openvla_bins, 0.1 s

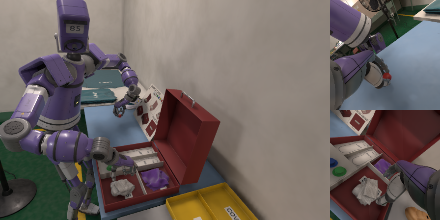R -190 295 923, -11 89 44, 81 -17 56, 70, tips 15 4 125, 23 89 126, 6 90 126, -10 40 66. L -337 34 1518, -9 89 44, 92 -9 39, 18, tips 14 -29 124, 24 -61 125, 6 -62 125, -10 -41 58. Base. Camera 806, 10 -89 -44

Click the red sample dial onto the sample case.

128 128 128 128 128 128 187 128 128 128 128 128 128 128 128 128 128 128 128 128 129 112 128 128 128 8 129 126 127 128 129 128 129 130 128 128 128 128 128 128 128
